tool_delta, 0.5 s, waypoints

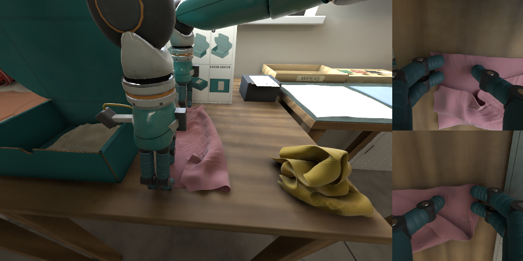R -37 223 422, 0 100 0, 8 0 100, 32, tips 0 -25 145, 12 24 146, -12 24 146. L -57 223 165, -1 100 0, 8 0 100, 33, tips 0 26 146, 12 -24 146, -12 -25 146. Base. Head -12 38. Camera 241, 0 61 79, 100 0 0

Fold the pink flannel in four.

R499492502501500499468t500525492i500479495m500478495 L500506502501500499467t500474492i500521494m500521495 B500500500 E498496
